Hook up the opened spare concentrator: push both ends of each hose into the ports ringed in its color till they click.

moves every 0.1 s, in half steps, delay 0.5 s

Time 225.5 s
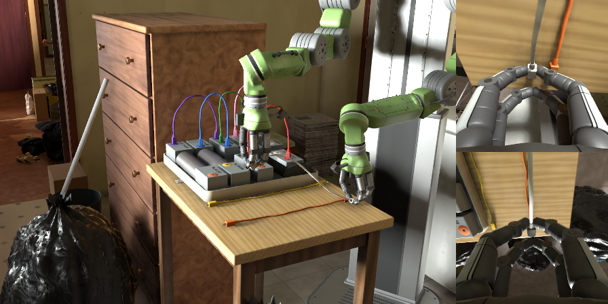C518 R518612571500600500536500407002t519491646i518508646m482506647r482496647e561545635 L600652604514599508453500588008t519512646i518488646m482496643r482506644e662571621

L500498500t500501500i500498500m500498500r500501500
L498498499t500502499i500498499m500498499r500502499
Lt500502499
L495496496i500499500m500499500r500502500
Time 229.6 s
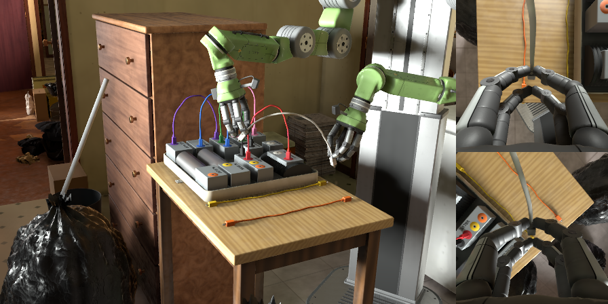C518 R509597597527596488465499407002t519491646i518508646m482506647r482496647e553540649 L583621613459590482460500592002t519508646i518490646m482496647r482505647e685570625

R502460562486550486500e534516550 L456452524493506522500e484498498
R503468551486542489500 L464460520492504519500e486498499
R504476537489530491500 L474470513494504513500
R504488518494516495500 L488486506497502508500
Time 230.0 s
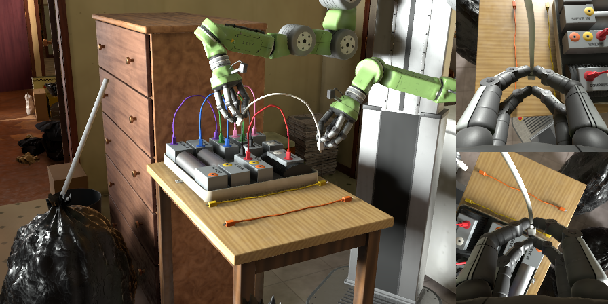C518 R507589610532590470433499426002t519491646i518508646m482506647r482496647e555540661 L573610617444580479464500593002t519508646i518490646m482496647r482505647e685571624

L496494502
R503500500
hold
hold
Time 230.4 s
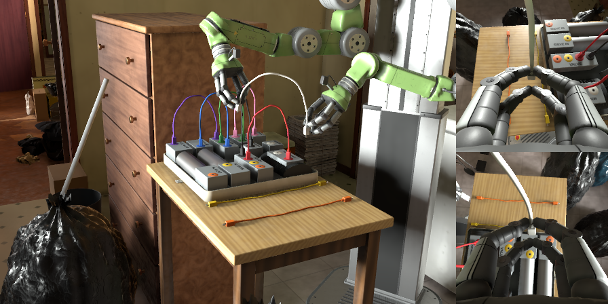C518 R507582621527583451413499452002t519491646i518508646m482506647r482496647e562543672 L564601622433570477468500595002t519508646i518490646m482496647r482505647e681572623

hold
R504498501 L504498501
R506498499
hold
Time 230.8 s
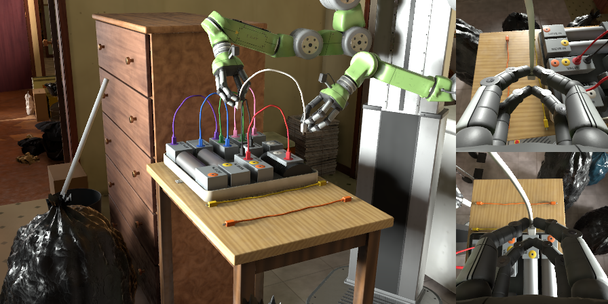C518 R507581622525582448410500456002t519491646i518508646m482506647r482496647e564545673 L563600622431569477468500595002t519508646i518490646m482496647r482505647e680572623

R504500501
hold
hold
L504498501
B499502496
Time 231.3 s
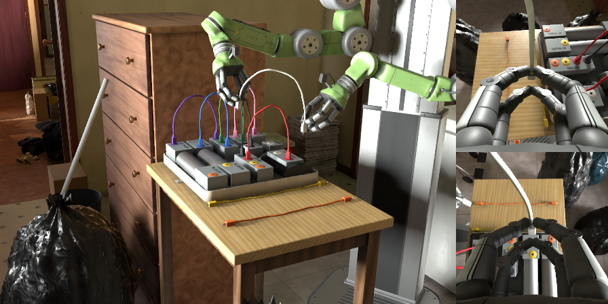C518 R507581622526582448410500455002t519491646i518508646m482506647r482496647e564545673 L563600622431569477468500595002t519508646i518490646m482496647r482505647e681572623

B495507484
R504496501 B489515466
B483522449
B479528437
B478531431
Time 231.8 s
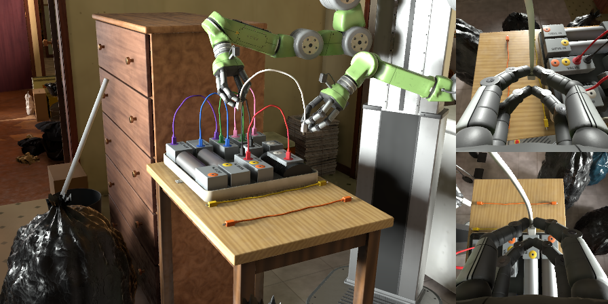C518 R507581622526582448410500455002t519491646i518508646m482506647r482496647e564545673 L563600622431569477468500595002t519508646i518490646m482496647r482505647e681572623

B478531431
B480528436
B483523447
B488516462
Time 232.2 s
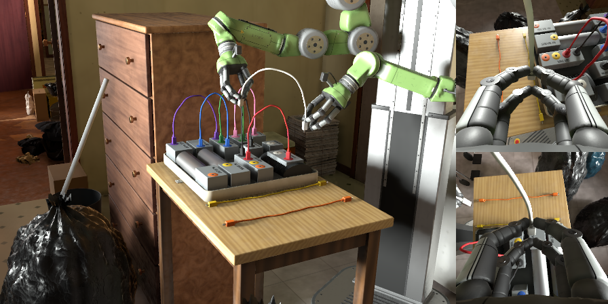C518 R510582637520582446406500465002t519491646i518508646m482506647r482496647e572545680 L566600631429569484479500598002t519508646i518490646m482496647r482505647e684572620

B494508480
hold
hold
hold
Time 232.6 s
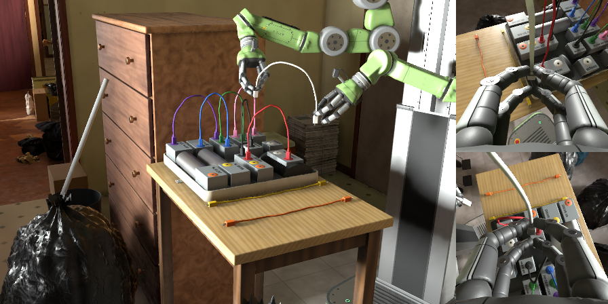C518 R524581663509582443401499484002t519491646i518508646m482506647r482496647e590545694 L577600646427568498497500600002t519508646i518490646m482496647r482505647e689572614

hold
hold
hold
R519510518497508500500 L492490519500500503500
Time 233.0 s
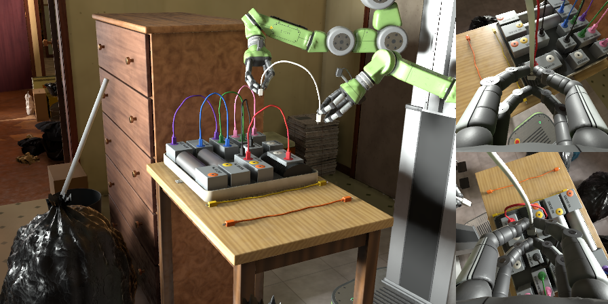C518 R527581669506582443401500489002t519491646i518508646m482506647r482496647e598545698 L579600650427568502503500600002t519508646i518490646m482496647r482505647e690572611

R530528539493518499500e541546509 L473484540502502504500e481500511
R543550562487528500500 L446482559501504506500
R547566576484534500500 L424488565500504503500
R547580580484538500500 L408498562500504503500
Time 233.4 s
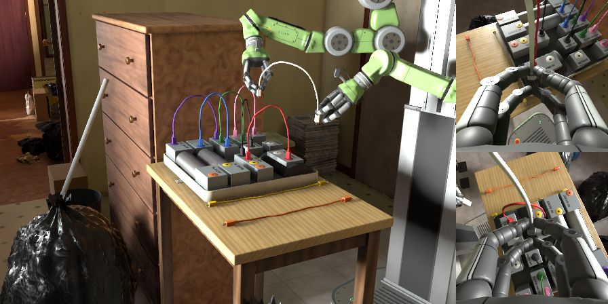C518 R526581669506582443401500489002t519491646i518508646m482506647r482496647e597545698 L578600650427569502503500600002t519508646i518490646m482496647r482505647e690572611

R542586576483538502500 L406520548500506503500
R538590571483538505500 L417548531
R535588566485536503500 L435570518502504501500
R530570552489528504500 L464576507
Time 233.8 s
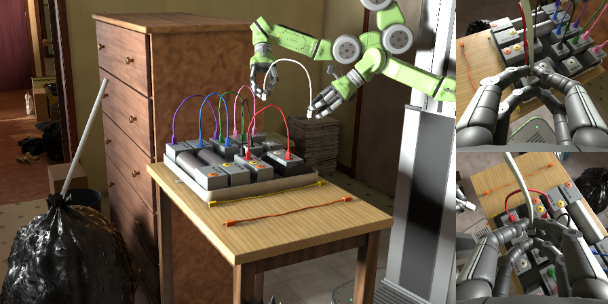C518 R532588678498578437400499503002t519491646i518508646m482506647r482496647e605552699 L571598658425567503504500600002t519508646i518490646m482496647r482505647e683572615

R522548537492520504500 L486564502
R512524520 L498538499
R507508508500504500500
hold
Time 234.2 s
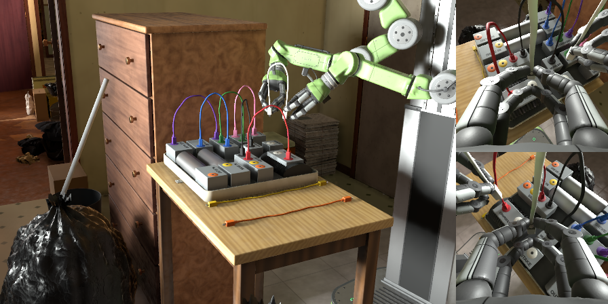C518 R539606694478569431405500530002t519491646i518508646m482506647r482496647e619562699 L552604668425566505507500600002t519508646i518490646m482496647r482505647e667571625

hold
hold
hold
R501498498
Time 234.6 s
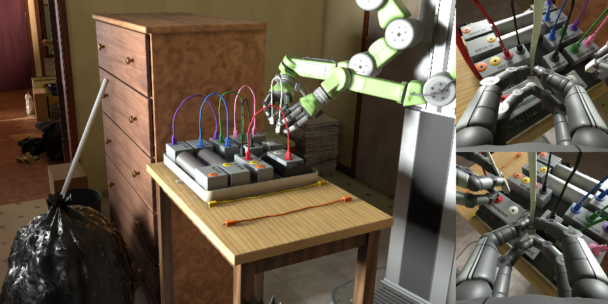C518 R542615701469565431409500541002t519491646i518508646m482506647r482496647e623566697 L549615668425566506508500600002t519508646i518490646m482496647r482505647e663573626

L500498500
hold
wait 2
R498520499503500500500 L503520500498500496500e495490503
R497542498507500498500 L503542500499500492500
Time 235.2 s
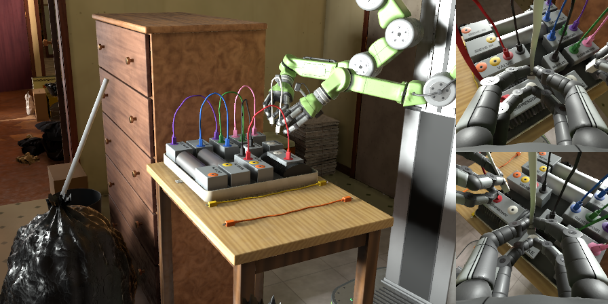C518 R542615701469566431409500541002t519491646i518508646m482506647r482496647e623566697 L549615668425566506508500600002t519508646i518490646m482496647r482505647e663573626

R498554496507500498500 L503552500499500489500
R498552496507500498500 L501552498500500487500
R498542496507500498500 L501542498499500489500
R500528497 L503528500501500493500
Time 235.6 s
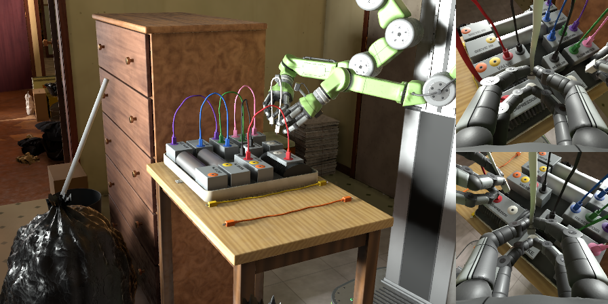C518 R542615701469566431409500541002t519491646i518508646m482506647r482496647e623566697 L548615668425566506508500600002t519508646i518490646m482496647r482505647e663573626

R501518498 L504518501
R503512500 L503512500
R503510500502502501500 L503510500
R503508500503502500500 L503510500498500499500
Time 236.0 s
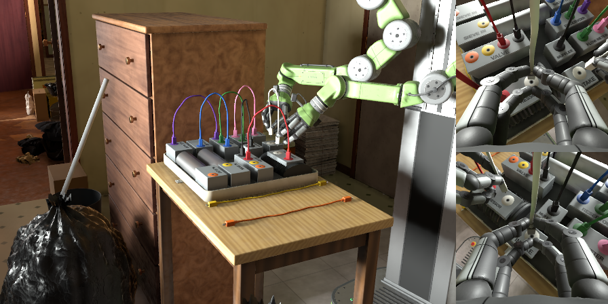C518 R541626700470569434409500541002t519491646i518508646m482506647r482496647e622569697 L548626668431572505508500600002t519508646i518490646m482496647r482505647e660572628

R504504501511500496500 L503506500497500490500
R505498504520500490500 L501500498499500482500
R505496507524500489500 L501500498499500476500
R505498504526500487500 L501500498497500475500
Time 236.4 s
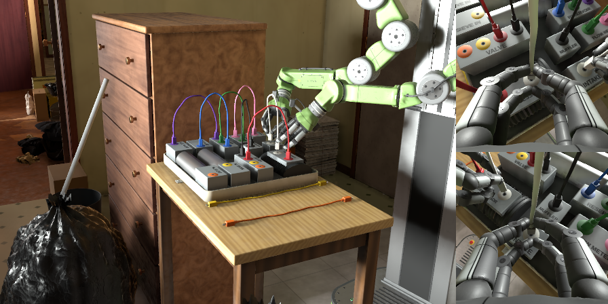C518 R541630700471570435409500541002t519491646i518508646m482506647r482496647e622570698 L548630668432573506508499600002t519508646i518490646m482496647r482505647e658572628

R503500502527500488500 L501502498497500475500
R503504500524500489500 L501506498497500478500
R504514498516500492500 L504518498500500484500
R507526498 L505530497499500492500
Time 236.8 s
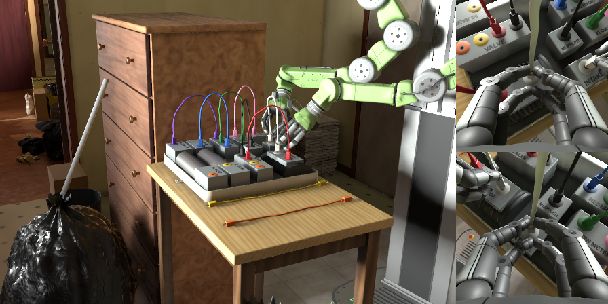C518 R541631701473577442409499542002t519491646i518508646m482506647r482496647e623570697 L549631668438579505508500600002t519508646i518490646m482496647r482505647e656571629

R510534497 L509538495
R510540497 L509544495
R507540498 L511548496
R508544499 L505544497
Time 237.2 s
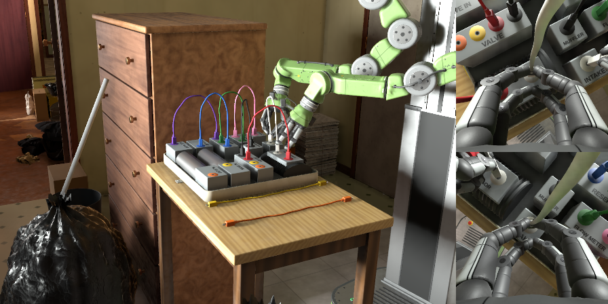C518 R541630702479587456409499542001t519491645i518508646m482506647r482496647e624569696 L549630669451587504508500600002t519508646i518490646m482496647r482505647e648566632

R507544498
R507542498
R504528498 L502528497
R504512498 L501514498
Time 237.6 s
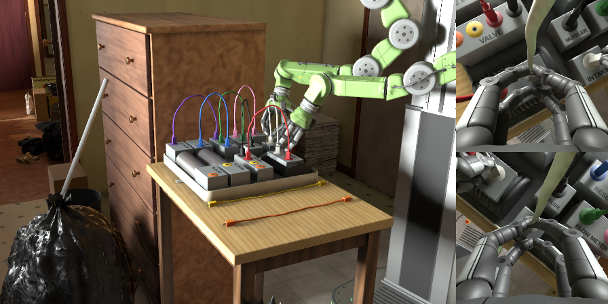C518 R542632702477587457409497542000t519492644i518508645m482506647r482496647e624569696 L549632668450587504507500600002t519508646i518490645m482496647r482505647e647566632

R501502498 L498502499
R500494500 L498494499
R500492500 L500492500
L501494498
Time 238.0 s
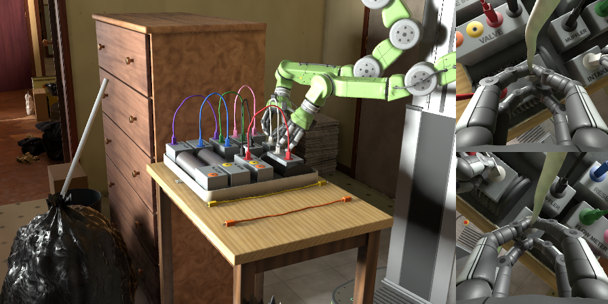C518 R542632702476587457409496541000t519492644i518508645m482506647r482496647e624570696 L549632668449586504507500600002t519507645i518490645m482496647r482505647e647566632

hold
hold
hold
Rt499515493i500478488m500475485r500525485 Lt500485493i500523489m500526485r500476486
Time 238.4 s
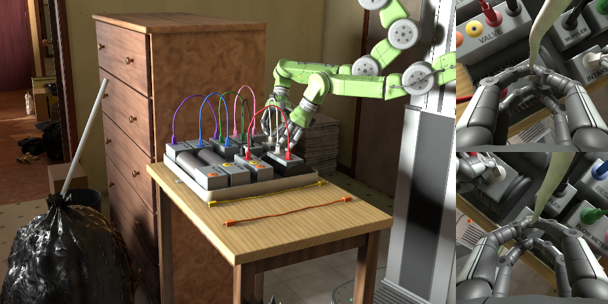C518 R542632702480588457409499541001t519491645i518508646m482506647r482496647e624569696 L549632668453588503508500600002t519508646i518490646m482496647r482505647e648566632

R504494501t499507497i500489495m500488493r500511493 L503494500t500494497i500512495m500512493r500489493
R503492502t500498500i500502499m500503498r500495498 Lt500504499i500498499m500495498r500505498
R505490504t500495501i500507501m500509500r500489500 L506492499t500507500i500493500m500489499r500510499
R509476515498500499500t500495500i500507500r500490500 L520478498t500507500i500493500r500509500
R517458526t500496500i500506501 L539466495i500494501m500492501
R517426534501500498500t500499500m500503500r500497500 L554458489498504499500t500502501i500498501
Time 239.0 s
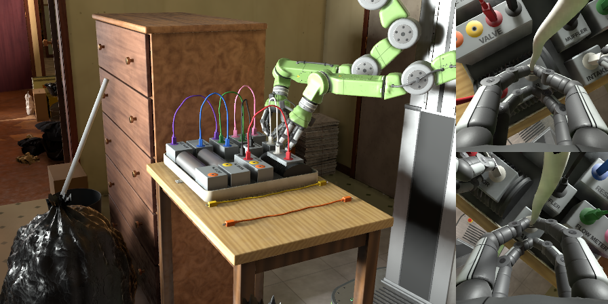C518 R542631702480589458409499541002t519490646i518508646m482506647r482496647e624569696 L549632668453588503508500600002t519509646i518491646m482495647r482505647e647566632

R512402533504500498500 L564458484500508497500
R500386523505500497500i500500501 L567470476498512496500t500499500
R488382506507500495500e474462513 L565480472499514494500
R471384485507498495500i500499500e464472517 L566488465498520493500e554506466
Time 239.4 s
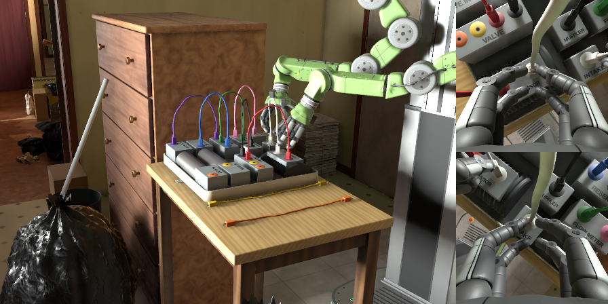C518 R542628704480588458409500541013t518485646i518514646m482513647r482487647e624568696 L551628668453588504508500600015t519516646i518485646m482486646r482514646e649566632

R459396465508494496500e454480517 L568490459499524492500e556508465
R450416440505490497500e447486512 L570494453497526490500e557508466
R448438418504486498500e445486505 L567494451497528490500
R455462399504482498500 L564498451496528492500
